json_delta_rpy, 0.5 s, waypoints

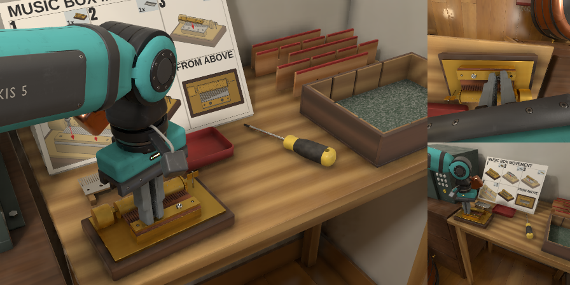R 637 112 69, 0 -1 -100, -100 8 0, 8. Camera 305 -272 524, 64 52 -56, 62 -78 -2

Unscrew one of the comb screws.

{"arm": {"position": {"x": 0.3, "y": 0.3, "z": 0.5}, "rotation": {"roll": 0.1, "pitch": 0.3, "yaw": 72.3}, "grip": 0.00}}
